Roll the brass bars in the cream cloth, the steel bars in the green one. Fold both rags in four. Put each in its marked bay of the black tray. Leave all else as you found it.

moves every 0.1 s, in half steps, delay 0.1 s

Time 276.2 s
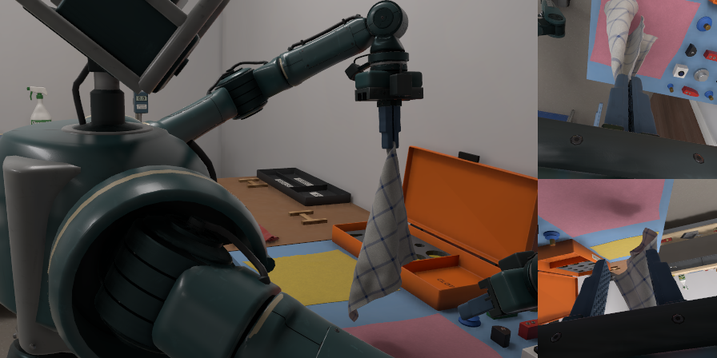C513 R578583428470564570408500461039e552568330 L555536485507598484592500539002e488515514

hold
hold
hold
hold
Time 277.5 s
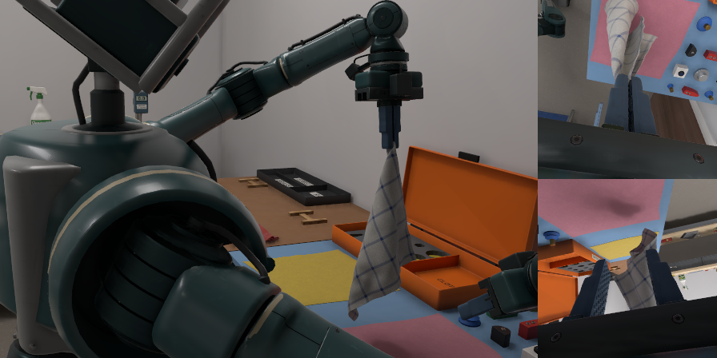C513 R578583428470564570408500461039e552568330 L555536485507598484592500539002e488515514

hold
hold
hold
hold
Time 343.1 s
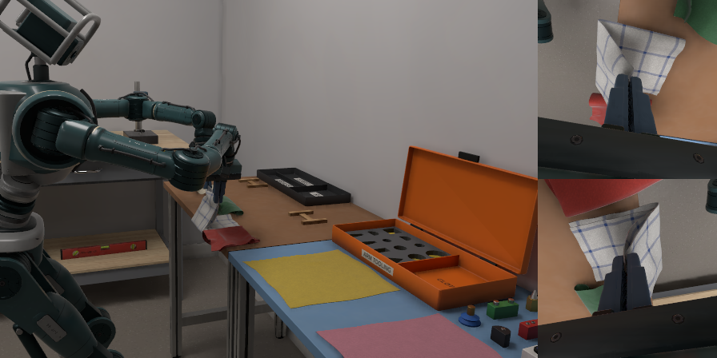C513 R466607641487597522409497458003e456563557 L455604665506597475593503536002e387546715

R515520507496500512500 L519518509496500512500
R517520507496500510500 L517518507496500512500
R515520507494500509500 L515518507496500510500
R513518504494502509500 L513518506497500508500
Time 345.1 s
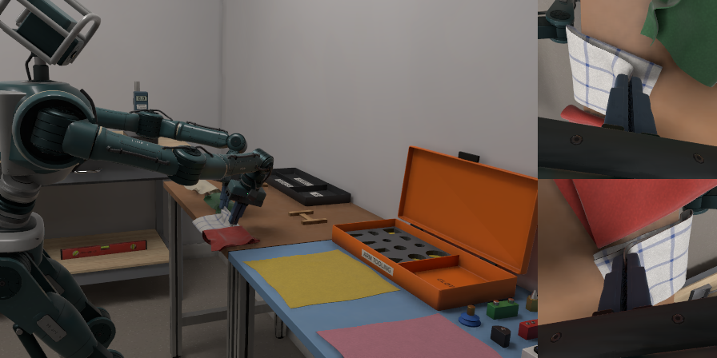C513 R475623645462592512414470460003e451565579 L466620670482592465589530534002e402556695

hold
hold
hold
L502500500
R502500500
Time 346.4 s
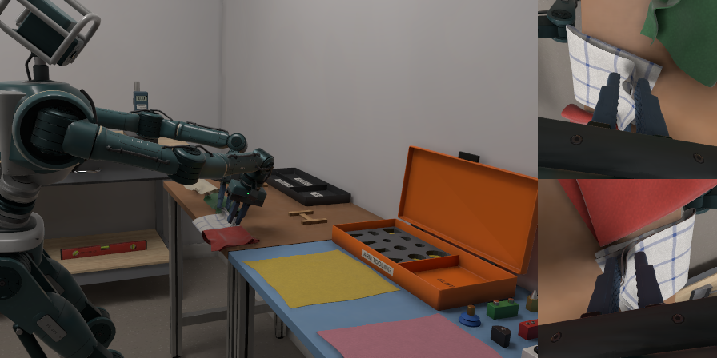C513 R476623646462592512414470460017e451565580 L466620670482592464589531534019e402556695

R502498502500498500504 L504498501
R504496503 L504496501
R508494501 L506492503
R510490504 L509490506500500498500
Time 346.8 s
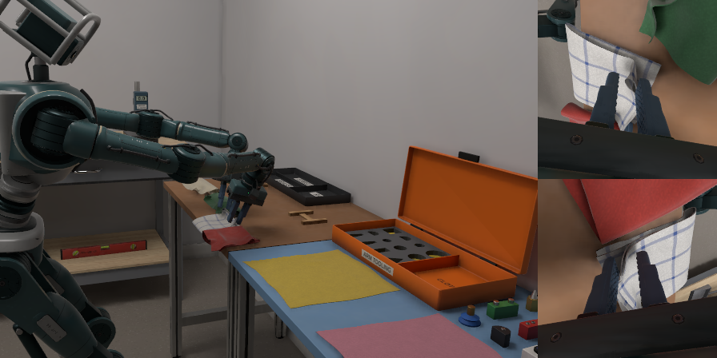C513 R477622646462592512414470459021e450564582 L467619670482592464589531534019e403556693

R511486506500500498500 L511488506500500498503
R511484506501500496500 L512484504501500496500
R512484504501502496503 L512482504
R512482504503502496500 L511480506503500496500
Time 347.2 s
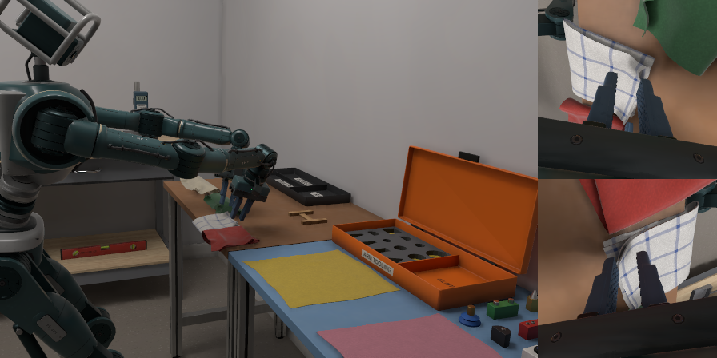C513 R479620647464592512414471459021e450562584 L469617671484592465589529534022e404555692

R510478504503500494506 L510478504503500494504
R506470501504500488500 L504472503504500488500e484476536
R500462502507500483503e523490445 L500464500507500481504
R496460499509500479500 L494460499509500479500
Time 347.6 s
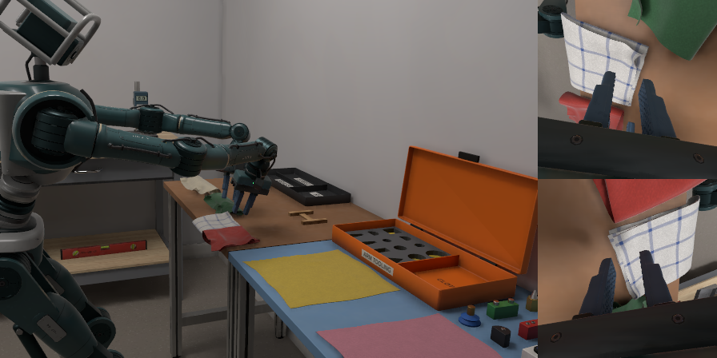C513 R481614648471594515411479459030e453560577 L470610672490594468591521535030e401549699

R496462497509500479500 L494460497509500481500
R498476498506500489500 L496476499504500488500
hold
hold
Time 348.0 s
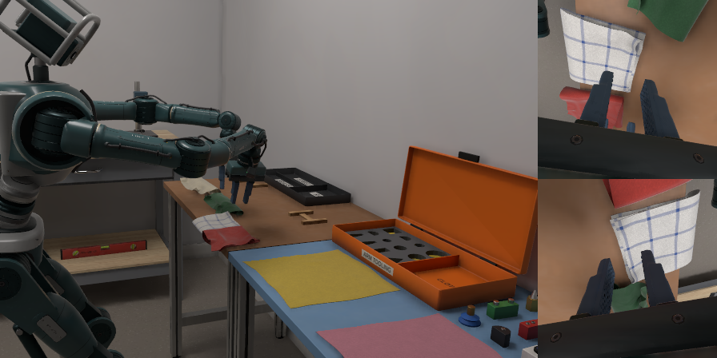C513 R480607648482596520410492458030e456558570 L469604671502596473593509536030e397546705

hold
L500500498
hold
hold
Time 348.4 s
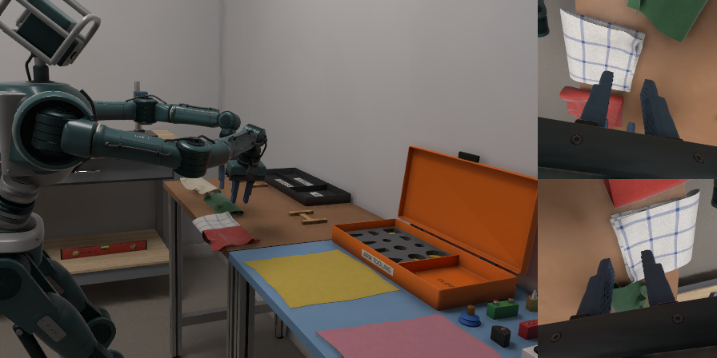C513 R480607648482596520410491458030e456559570 L470604671501596472593509536030e397546705

L498500498
hold
hold
hold
R487494482504500487503 L486498488506500487500
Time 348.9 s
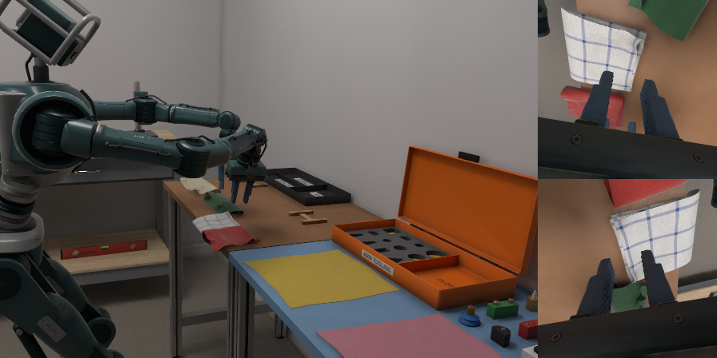C513 R480607648481596520410491458030e456559570 L469604671501596472593509536030e397546705

R471488465510500473505 L470496475512500474503
R463484455513500470500 L460492469513500470500
R464486458513498472500 L460492469513500472500
R466488460512498474500 L462494470513500472500
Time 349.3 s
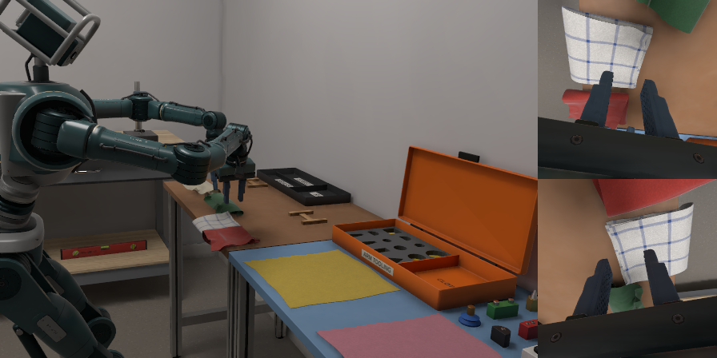C513 R474605640500596527410512458035e457560550 L463603666519596481593488536030e388543715

R466486460512500474505 L462496470511502471505e472482524
R464490458513500472500 L462498470511502471500
R466494458511498471500 L464500470513500472500
R468500458511498471500 L466506472513500470500
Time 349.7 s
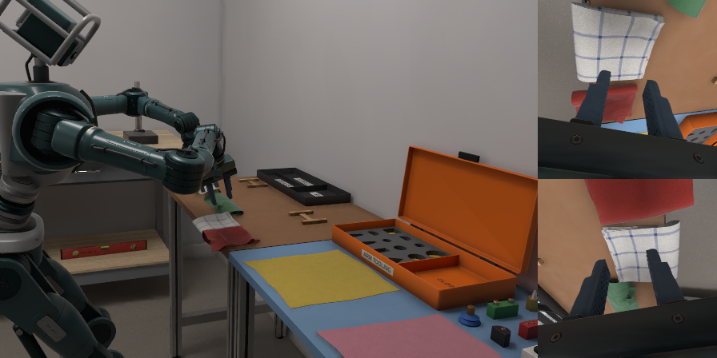C513 R468602632519592536414533460040e455561537 L455602660538592488588467533035e383540719

R468504460513500472504 L468510472513500470500
R470508461513500470500 L472514475513500470500
R472514459513500470500 L474516475513500470503
R474518459513500470500 L476518476511500469500
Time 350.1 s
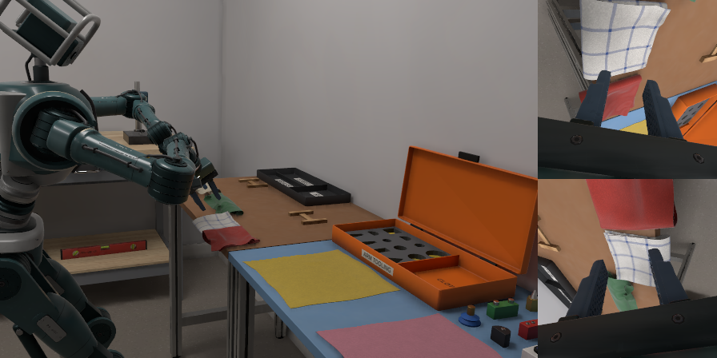C513 R460604622541579545427558465044e449565521 L447604653561579499576442528036e383545719

R476518462513500470505 L476520476511500469500
R476518462511500469500 L477522478513500470500
R478518464511500469500 L479522478513500470500
R481522470513500470500 L481524481513500468500e521548469
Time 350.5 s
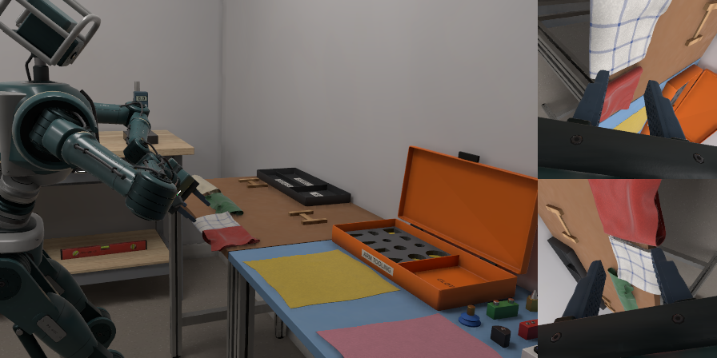C513 R455608613558563552442576471049e440570510 L442609648577563505561424522038e386556715

R486528475513500470500 L484528485513500468503
R489534482513500468500 L488534488513500470500
R492538489513500468503e473532492 L491538492513500470500
R495542493513500470500 L495542495513500468500e494566473
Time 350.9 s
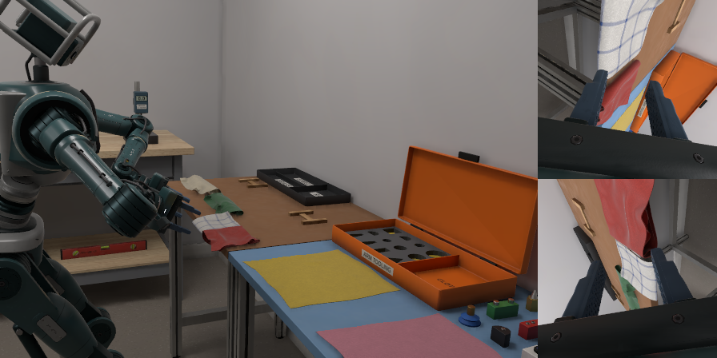C513 R451615608570543557462590480049e433577505 L439616645590543511541410513041e389568708

R496544497513500470500 L498542498513500468500e479574478
R496546497513500468500 L496544497513500470500e473574479
R496542499513500470500 L496542497511502471500e473564479
R498526500507500483500 L496526497507502481500e482538487
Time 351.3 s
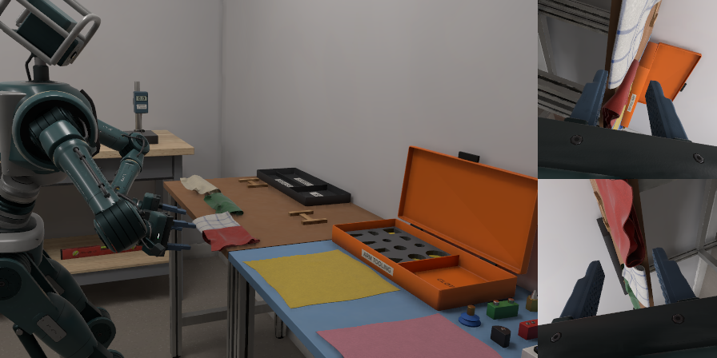C513 R450625607577519561484598489052e428586508 L438625644597519514519402504041e384583703

hold
R500498500500500498500 L500500500
hold
hold
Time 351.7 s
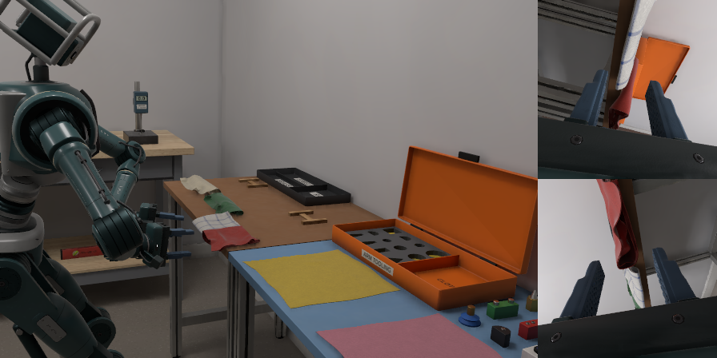C513 R450627607578513561490599492052e428587508 L438628644598513514513401501041e383585702

R502500500
hold
R504500501 L502500500
R506500503 L506500503
R509500506 L510500504
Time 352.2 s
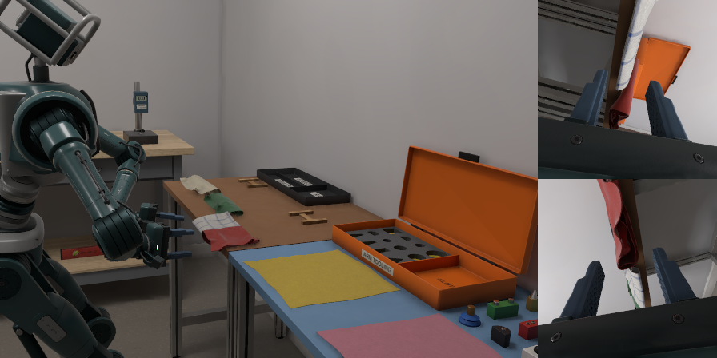C513 R451627607578513561490599491052e428587508 L438628644598513514513401502041e383584702

R511500506 L510500504e493502505
R509500506 L507498505e491504507
R509500506 L507500505e493502505
R509500506 L508500503e495502503
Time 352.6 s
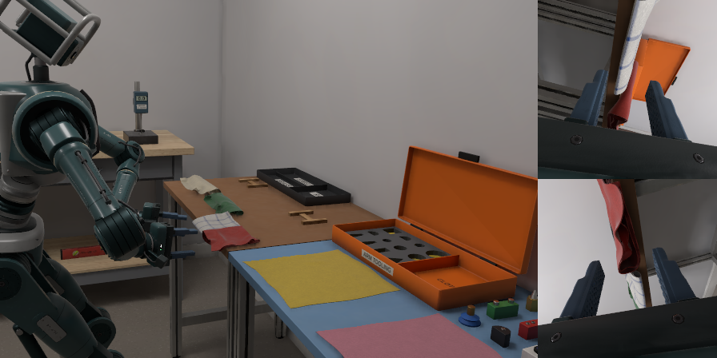C513 R453627609578513561490599491052e429587509 L440627645598513514513401502041e382585703

R509500506 L508500503e495502503
R509500506 L508500503e495502503
R510500504 L510500504e497500504
R510500504 L510500504
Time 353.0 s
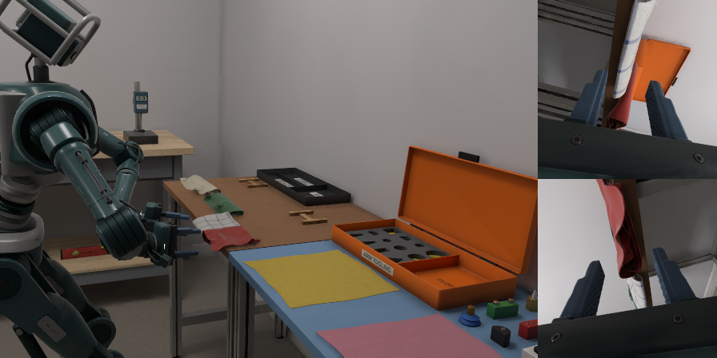C513 R455627610578513561490599491052e429587510 L442627646598513514513401502041e381585704

R511500506 L508500503
R511500506500500502500 L508500503
R509500506 L508500503500500502500
R509500506 L510500504
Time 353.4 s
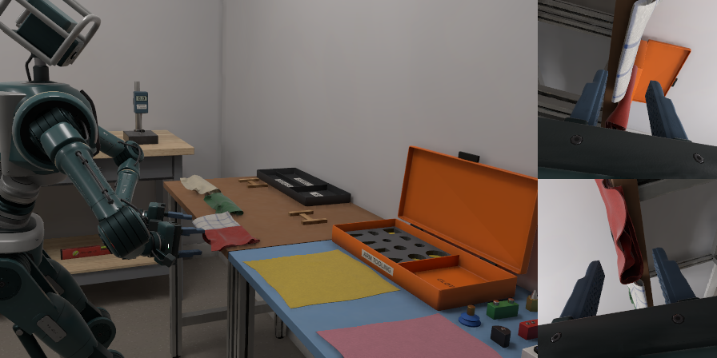C513 R458627611578514561489599491052e430587511 L444628647598514514514401502041e381584705

R509500506 L508500503
R509500506 L507500505
R509500506 L508500503
R509500506 L510500504
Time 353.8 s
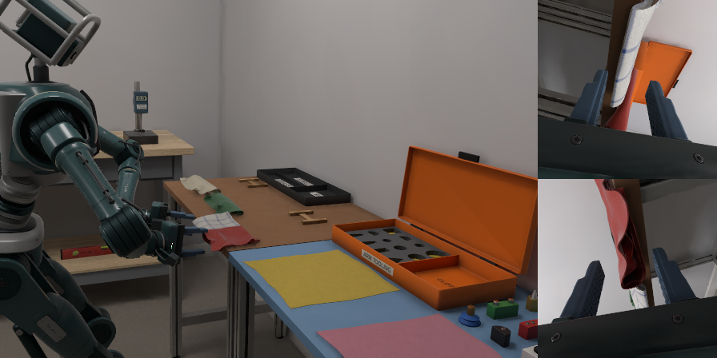C513 R460627612578514561489599491052e431587512 L445628648598514514514401502041e382584705

R510500504 L510498504
R512500504 L508498503
R511500506 L508500503
R509500506 L508500503
